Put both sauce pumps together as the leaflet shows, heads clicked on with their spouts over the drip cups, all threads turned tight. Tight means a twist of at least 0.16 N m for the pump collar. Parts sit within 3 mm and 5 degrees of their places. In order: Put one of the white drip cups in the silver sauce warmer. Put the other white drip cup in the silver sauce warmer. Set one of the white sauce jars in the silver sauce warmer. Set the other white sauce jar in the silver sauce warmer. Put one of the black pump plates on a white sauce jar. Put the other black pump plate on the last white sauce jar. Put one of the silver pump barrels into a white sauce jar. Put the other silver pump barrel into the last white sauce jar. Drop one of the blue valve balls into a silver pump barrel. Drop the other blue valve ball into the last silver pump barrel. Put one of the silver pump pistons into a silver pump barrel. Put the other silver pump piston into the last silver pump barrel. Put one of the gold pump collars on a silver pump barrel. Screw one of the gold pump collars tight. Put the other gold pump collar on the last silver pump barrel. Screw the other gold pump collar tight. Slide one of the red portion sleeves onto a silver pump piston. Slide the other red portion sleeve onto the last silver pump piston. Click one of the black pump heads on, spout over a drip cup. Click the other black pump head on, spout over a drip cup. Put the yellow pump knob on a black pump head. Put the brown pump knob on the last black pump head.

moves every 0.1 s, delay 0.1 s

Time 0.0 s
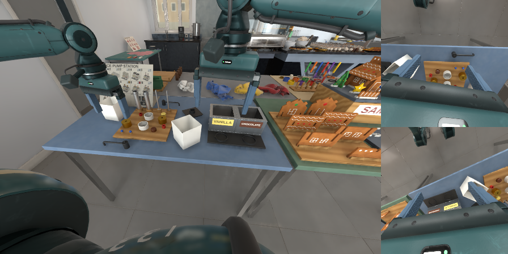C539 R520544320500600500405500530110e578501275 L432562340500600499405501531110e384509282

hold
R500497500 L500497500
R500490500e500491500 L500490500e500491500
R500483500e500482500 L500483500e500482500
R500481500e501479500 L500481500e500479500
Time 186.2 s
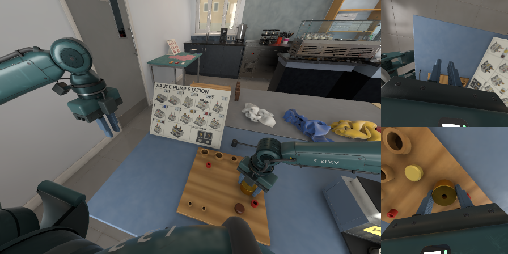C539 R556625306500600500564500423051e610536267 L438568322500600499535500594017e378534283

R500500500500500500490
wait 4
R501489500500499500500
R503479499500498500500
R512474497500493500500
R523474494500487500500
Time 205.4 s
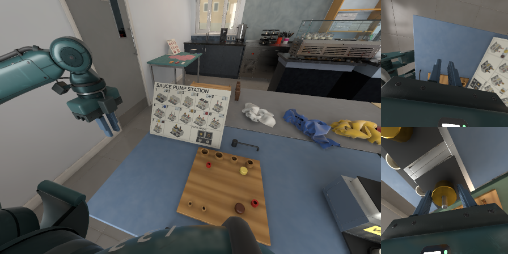C539 R675591270500600500555501584061e633534209 L438568322500600499535501594017e378534283

R500500500500447500500
R500500500500450500500
R500500500500469500500
R500500500500488500500
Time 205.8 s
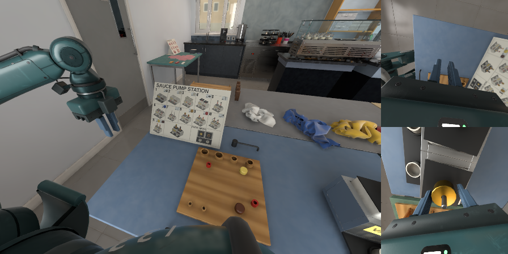C539 R675591270500600500484500599061e633535209 L438568322500600499535500594017e378534283

hold
R500500500500500500486
R500500500500501500500
hold
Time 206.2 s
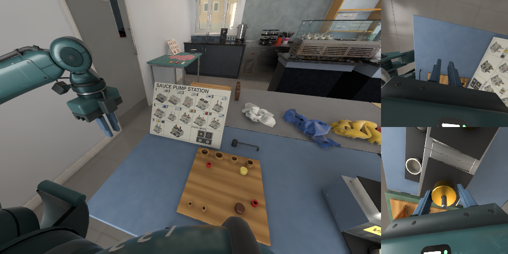C539 R675591270500600500480500598056e633535209 L438568322500600499535500594017e378534283

R500500500
R500500500500504500500
R500500500500522500494
R500500500500542500500
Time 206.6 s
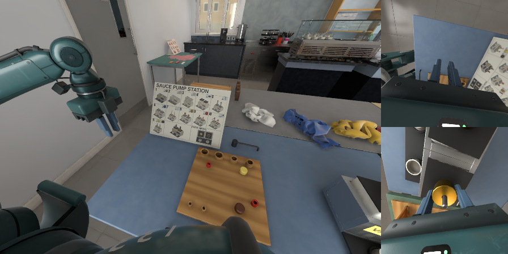C539 R675591270500600500486500599052e633535209 L438568322500600499535501594017e378534283

R500500500500552500500e500496501
R500500500500553500500
R500500500500553500500
R500500500500553500500
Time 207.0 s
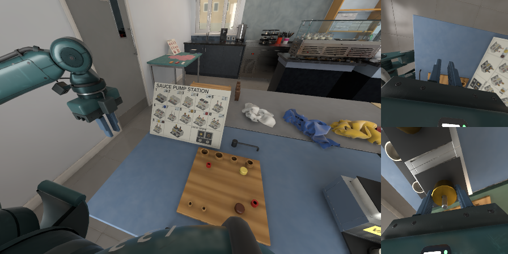C539 R675591270500600500558500582052e633534209 L438568322500600499535500594017e378534283

R500500500500553500500
R500500500500554501500
R500500500500554501500
R500500500500554500500
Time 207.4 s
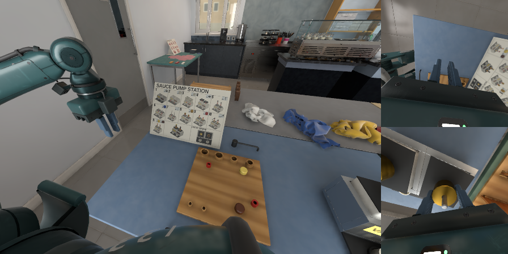C539 R675591270499600500599501516052e633535209 L438568322500600499535501594017e378534283

R500501500500553500500
R500500500500553501500e499497500
R500500500500553501500
R500500500500553500500
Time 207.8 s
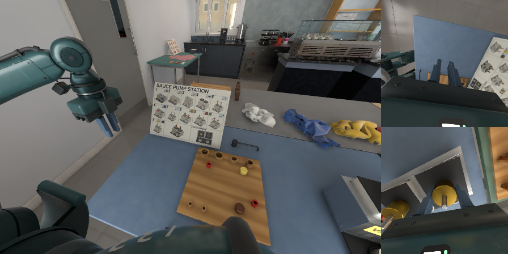C539 R675591270499600500581500441052e633535209 L438568322500600499535501594017e378534283

R500501500500554500500
R500500500500553500500
R500500500501554501500
R500500500501554501500
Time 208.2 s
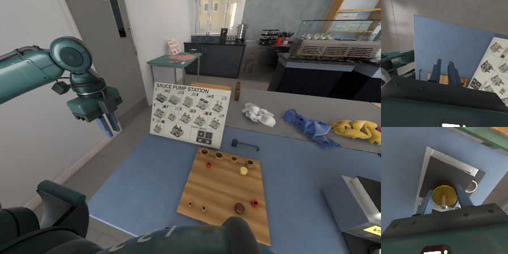C539 R675591270500600500515500401052e633535209 L438568322500600499535501594017e378534283

R500500500500553500500e500497501
R500500500500553500500
R500500500500554500500
R500500500500554500500
